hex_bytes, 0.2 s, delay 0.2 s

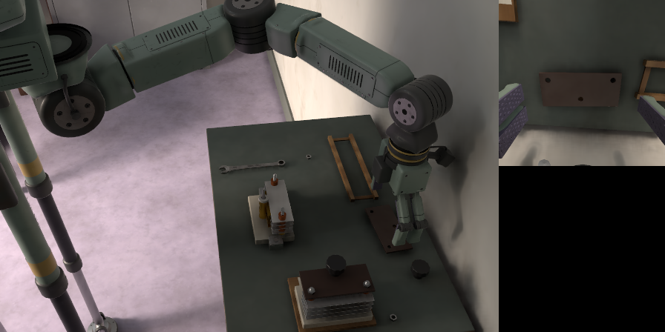R 247 698 613, 0 100 0, -20 0 98, 120. Base. Camera 1528, -1 69 73, 100 1 0

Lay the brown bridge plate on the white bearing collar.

8027EB8F4800800800001800800800
